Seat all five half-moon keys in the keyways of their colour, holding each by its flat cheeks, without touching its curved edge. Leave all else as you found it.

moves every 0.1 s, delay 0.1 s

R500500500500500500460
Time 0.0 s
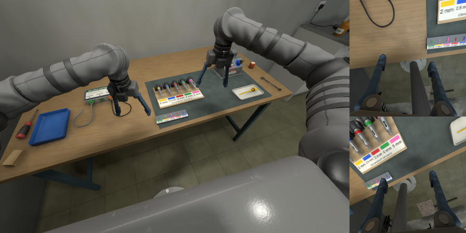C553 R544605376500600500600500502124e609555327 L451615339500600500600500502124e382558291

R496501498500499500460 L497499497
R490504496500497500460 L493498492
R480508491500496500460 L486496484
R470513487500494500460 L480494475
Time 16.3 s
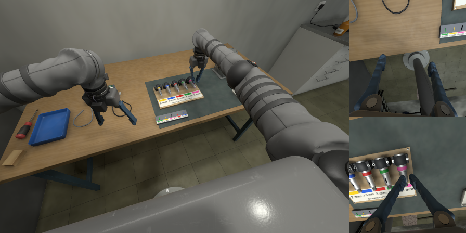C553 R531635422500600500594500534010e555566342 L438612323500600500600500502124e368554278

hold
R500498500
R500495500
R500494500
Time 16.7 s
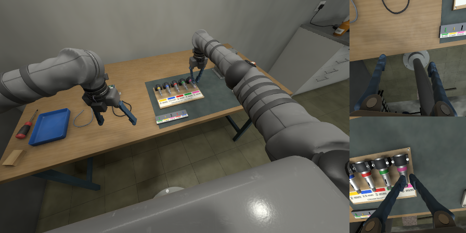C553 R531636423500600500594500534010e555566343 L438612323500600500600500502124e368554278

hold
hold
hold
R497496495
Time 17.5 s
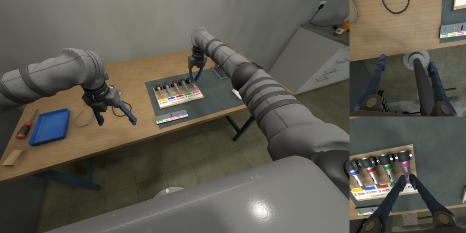C553 R527631417500600501594499533010e563569342 L438612323500600500600500502124e368554278

R463495448
R460498444
R459501442499501501500
R458503442
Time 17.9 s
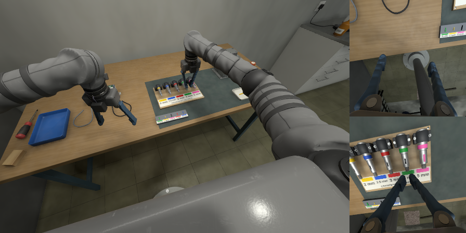C553 R515630400501600502594499533010e572573339 L438612323500600500600500502124e368554278

R459504442
R458506443498501500500
R458507443
R458510443
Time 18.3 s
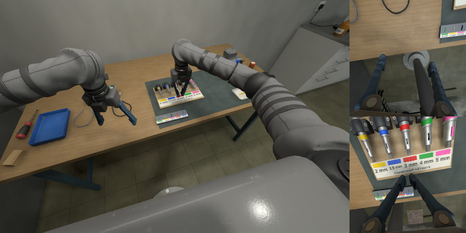C553 R502632382501600501595499531010e573575339 L438612323500600500600500502124e368554278

R459511443
R459514444499501501500
R461516446
R464519451
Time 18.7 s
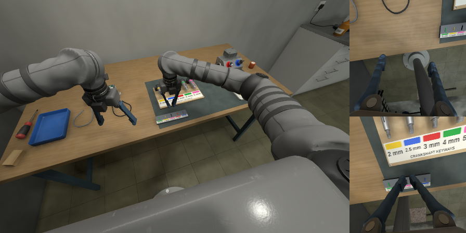C553 R489636364500600501595499531010e569577339 L438612323500600500600500502124e368554278

R470519459499501500500
R477518469
R484516478
R491513488
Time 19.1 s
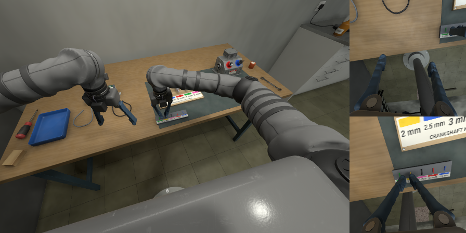C553 R481642353501600501595499530010e563580339 L438612323500600500600500502124e368554278

R496512494
R499510498
R500509499
R500506500
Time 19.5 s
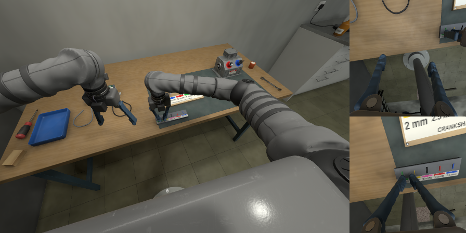C553 R480645351500600500595500530010e562582338 L438611323500600500600500502124e368554278

R500503500
R500499500
R499496501
R495493505
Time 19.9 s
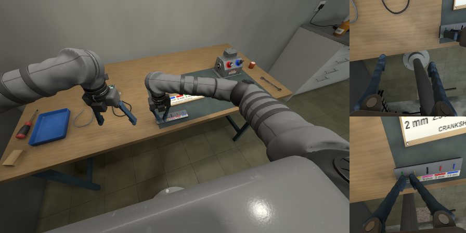C553 R480645351500600500595500530010e562582338 L438612323500600500600500502124e368554278

R491491511
R487493514e485499501
R487498515
R490502511
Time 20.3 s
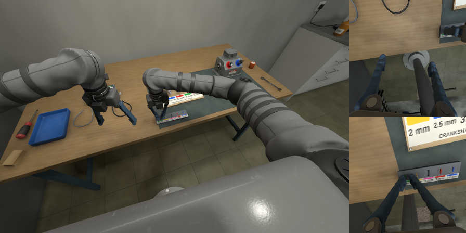C553 R477643355500600500595500530010e558581338 L438612323500600500600500502124e368554278

R494505507
hold
R499503500
hold
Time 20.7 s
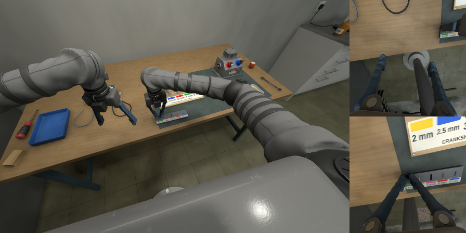C553 R475644356500600500595500530010e556582338 L438611323500600500600500502124e368554278

hold
hold
R500501500
R500502500500500499500
R500504499
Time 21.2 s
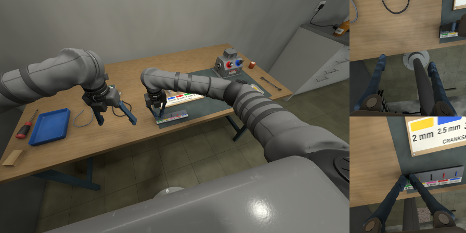C553 R475645356500600500595500530010e556582338 L438612323500600500600500502124e368554278

R500504499
hold
hold
R500501500500500500490
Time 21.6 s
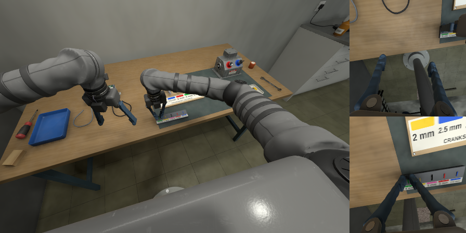C553 R475645356501600500595499530010e556582338 L438612323500600500600500502124e368554278

hold
hold
hold
hold
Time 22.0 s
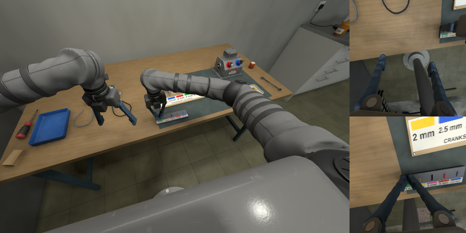C553 R475645356501600500595499530002e556583338 L438612323500600500600500502124e368554278

hold
hold
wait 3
R501500501500500502500
R501499501499500503500
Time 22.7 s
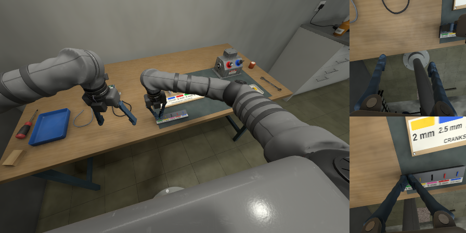C553 R475646356501600500595499530002e556583338 L438612323500600500600500502124e368554278

R501498501499500504500
R500497500
R500496499
R500493500
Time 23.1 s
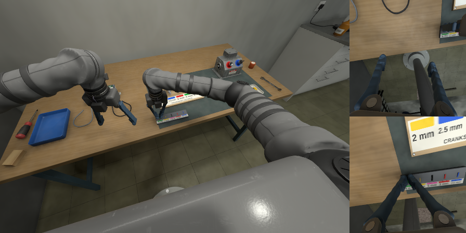C553 R475645356498600499595502530002e558583338 L438611323500600500600500502124e368554278

R503489504500500501500
R506484510
R513480521501500501500
R520477532
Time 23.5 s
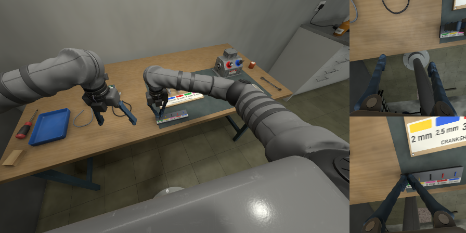C553 R476641358496600499595504530002e560581339 L438612323500600500600500502124e368554278

R527478542501499501500
R531480549501499501500
R533483552502499501500
R535487554
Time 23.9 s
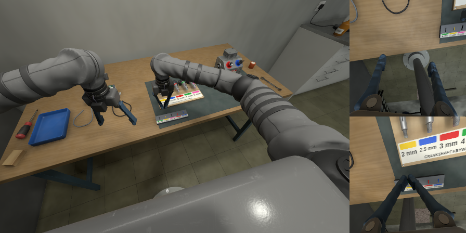C553 R484634371495600500595504531002e565576340 L438611323500600500600500502124e368554278

R535489555502500501500
R536491555502500501500e506497500
R536493556503499502500
R536496555
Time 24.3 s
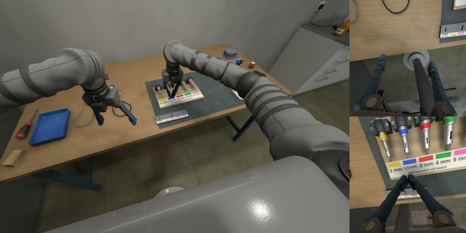C553 R495631389494600501595505531002e567574340 L438612323500600500600500502124e368554278

R536498556503499501500
R535500555
R532502550503500501500
R528505543
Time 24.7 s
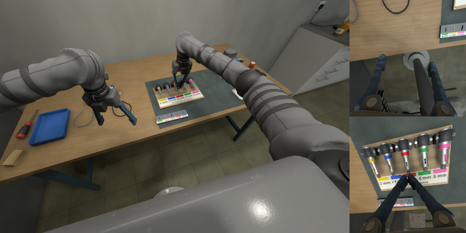C553 R507630407492600503594506532002e564572341 L438611323500600500600500502124e368554278

R521505533503500501500
R515506525
R508508515
R504510507
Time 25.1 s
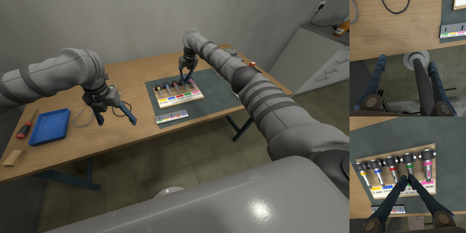C553 R513632417491599505594507532002e559571341 L438611323500600500600500502124e368554278

R501509502
R500507500
R500504500
hold
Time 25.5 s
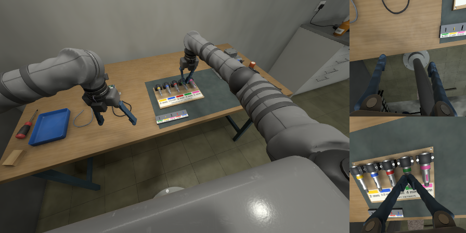C553 R514634418491599505594507533002e559572341 L438611323500600500600500502124e368554278

R500501500
hold
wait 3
R499501501500499500500
R499502501500498500500
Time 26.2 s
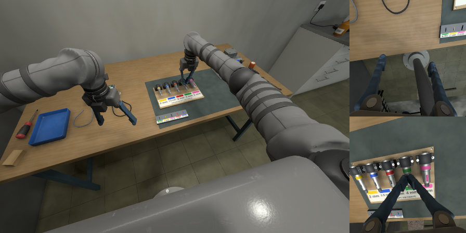C553 R514635418491599505594507533002e559572341 L438612323500600500600500502124e368554278

hold
hold
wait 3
R500500500501501499500
R500500500501502498500
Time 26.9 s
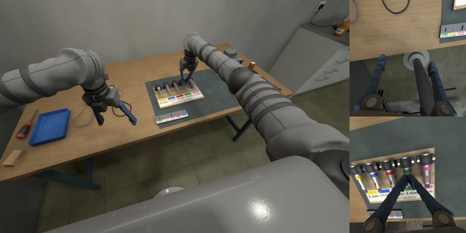C553 R514635419491599505594507534002e558572341 L438612323500600500600500502124e368554278

R500501500
R500502500
R500502500500501500500
R500502500
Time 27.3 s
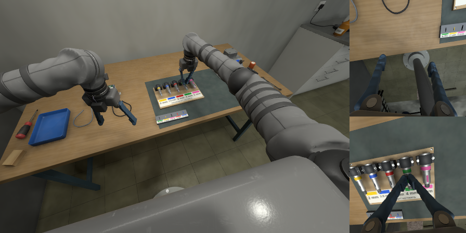C553 R514636419493600506594505533002e558572341 L438612323500600500600500502124e368554278

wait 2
R500501500
R500502500
R500503500
R500504500
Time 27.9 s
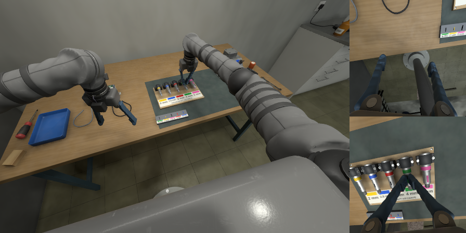C553 R514636419493600506595505532002e558572341 L438612323500600500600500502124e368554278

hold
R500502501500500500510
R500502501500500500504
hold
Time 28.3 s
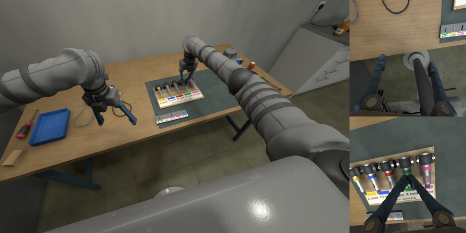C553 R514637419493600506595505532002e558572341 L438611323500600500600500502124e368554278

hold
R500500500
hold
hold
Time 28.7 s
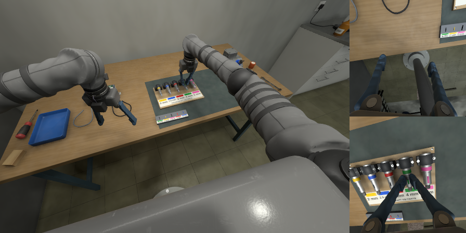C553 R514637419493600506595505532010e558572341 L438611323500600500600500502124e368554278

hold
R500494500
R501490500500500499500
R504489499498499497500
R508492497496499495500
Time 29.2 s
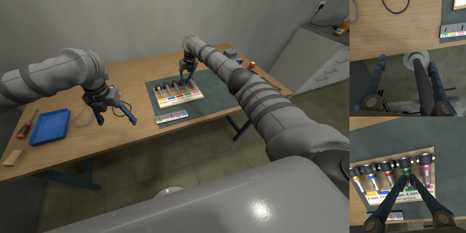C553 R514635419493600506595504532010e558571341 L438611323500600500600500502124e368554278

R510497495495498494500
R511500495495499495500
R508501497
R504502499498499498500
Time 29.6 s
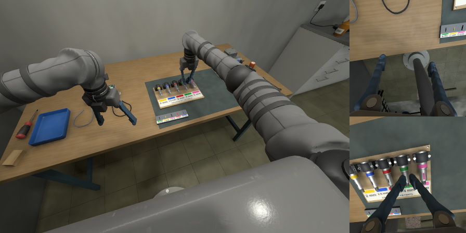C553 R517634418499600501594501533010e555569342 L438612323500600500600500502124e368554278

R502503500
R500504500
R500506501
R500507501
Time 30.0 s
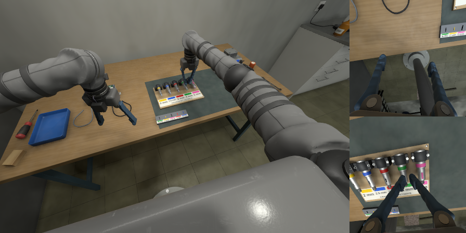C553 R518635417500600500594500534010e553569342 L438611323500600500600500502124e368554278

hold
hold
R500498500
R500495500
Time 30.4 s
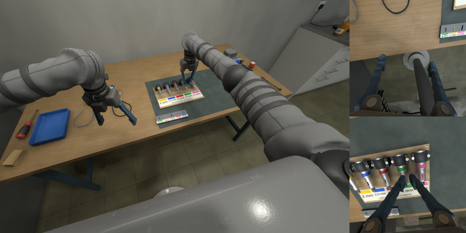C553 R518636418500600500594500534010e553569342 L438611323500600500600500502124e368554278

R500494500
hold
hold
hold
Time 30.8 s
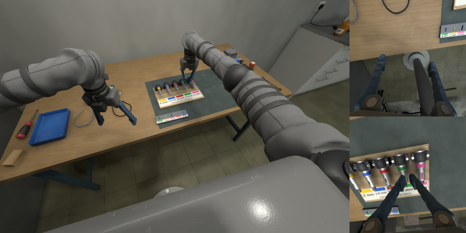C553 R518635418500600500594500534010e553569342 L438612323500600500600500502124e368554278

R499495495500501500500
R497491489
R494489477
R492489464
R490493451500501500500
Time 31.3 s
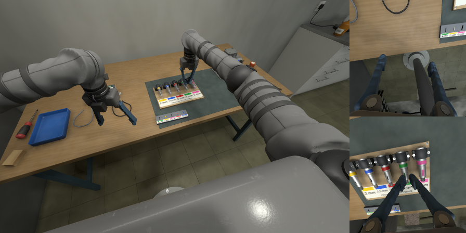C553 R517632414500600501594500533010e561571341 L438612323500600500600500502124e368554278

R489497442499501500500
R487501437
R487505435498501500500
R486508435
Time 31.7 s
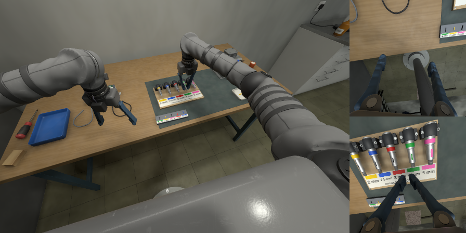C553 R513631396500600502595499532010e575575338 L438612323500600500600500502124e368554278

R487511435498501500500
R486515437
R487519438498501500500
R489521446
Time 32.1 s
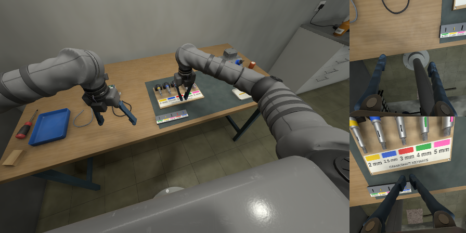C553 R509633378500600502595499532010e581577336 L438612323500600500600500502124e368554278

R490522454
R493521466499501501500
R495518477499501501500
R498515487
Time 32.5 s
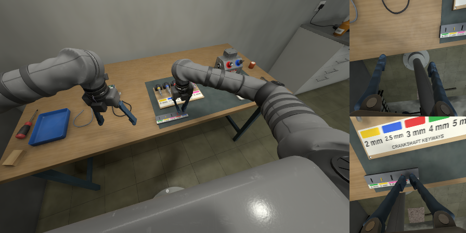C553 R506640362500600501595499531010e584581334 L438612323500600500600500502124e368554278

R499513494
R499510498
R499509499
hold
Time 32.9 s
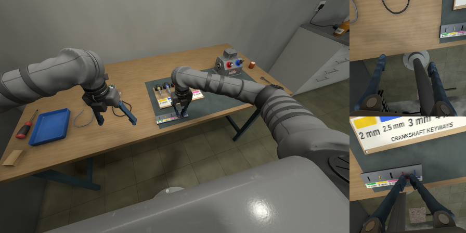C553 R506645359500600500595500530010e585584332 L438612323500600500600500502124e368554278

hold
R500499500
R499496501
R495493506
